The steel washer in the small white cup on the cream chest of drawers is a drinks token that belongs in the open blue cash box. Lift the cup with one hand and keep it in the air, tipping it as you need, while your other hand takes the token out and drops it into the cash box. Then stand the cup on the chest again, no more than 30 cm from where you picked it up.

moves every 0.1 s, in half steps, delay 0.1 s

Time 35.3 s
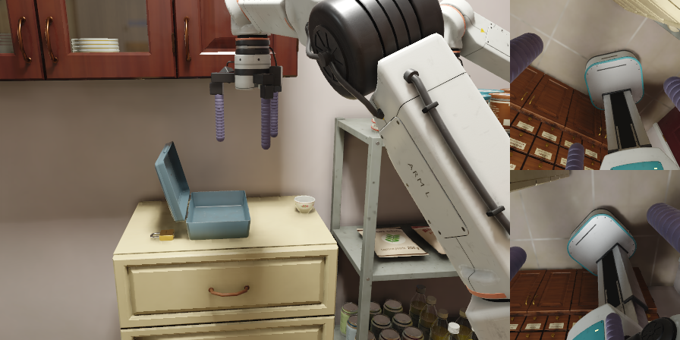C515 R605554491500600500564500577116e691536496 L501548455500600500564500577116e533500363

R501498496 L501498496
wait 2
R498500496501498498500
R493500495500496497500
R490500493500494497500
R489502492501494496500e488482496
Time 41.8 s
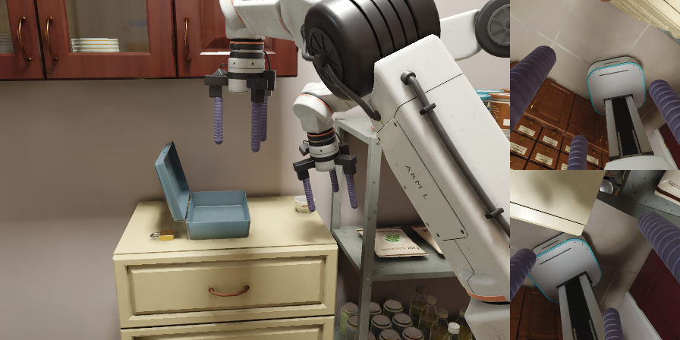C515 R549596501523596514525481595098e611495444 L494551455496600502561501579074e531501363

R484524577504500508500 L440522504503488510460
R483526579507500510500 L440522501503486510460
R480526579510500510500 L440524501501486508480
R479524578510502510500 L440524501501484506500
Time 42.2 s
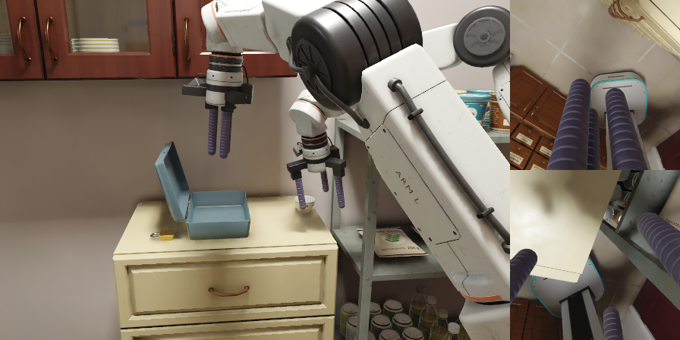C515 R545602519517597518526478594098e608500455 L480556457490599502553504585014e528504366

R476520579509502511500 L440526504501482506500
R476514581506502512500 L439524503499480504500
R476510581505502511500 L442522503498480503500
R478506573504502508500 L450520501498482503500
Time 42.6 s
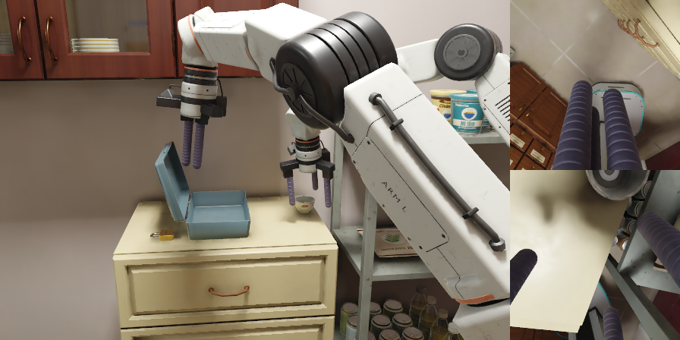C515 R539606537510597522530476592098e605508465 L467562458487599500540505592014e524512373

R481502558501502506500 L460518501499484502500
R487498540502502504500 L472510497499488502500
R493496524 L483506496499492502500
R497494508502500501500
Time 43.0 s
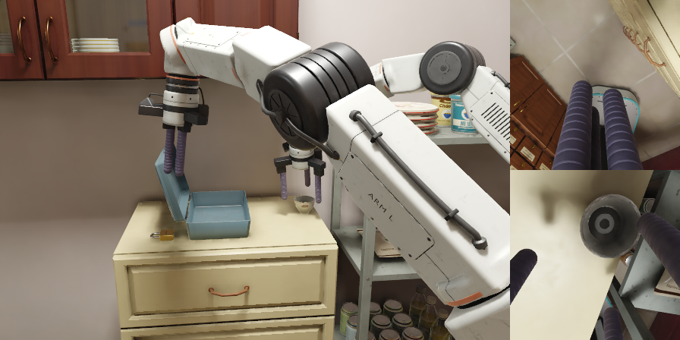C515 R536607547508597522532476592098e603514471 L460565459487599497531507595014e522518379

R500496500 L501500496
hold
hold
hold
R502498497
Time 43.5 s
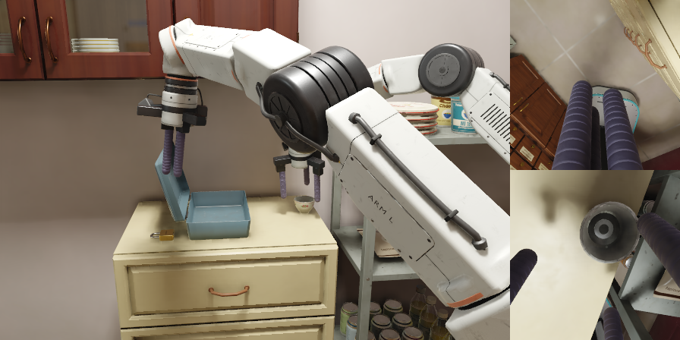C515 R536607548508597522532476592098e603514472 L459565459486599497531507595014e522518379

L502496494
L503496492
hold
hold
